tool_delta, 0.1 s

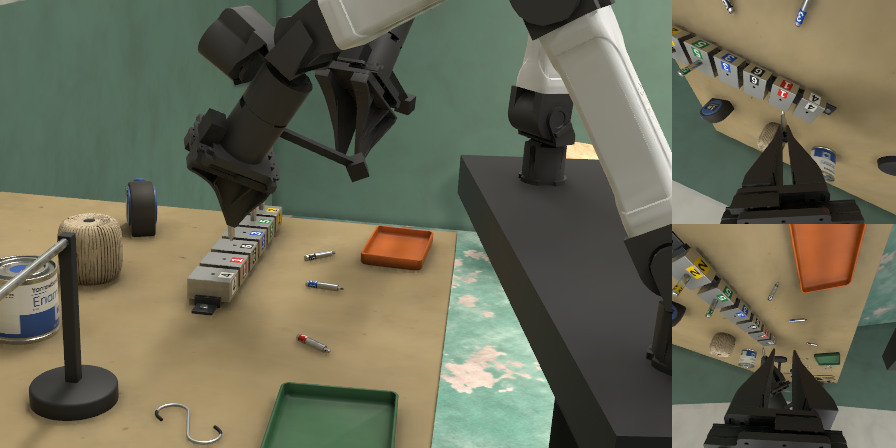R 33 322 1219, -35 78 -52, 83 0 -55, 24. L -101 365 1093, -50 83 24, 20 38 -90, 7. Camera 461, 1 32 95, 100 -4 0

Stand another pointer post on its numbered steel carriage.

R500500499500500500500 L494507498481497509493
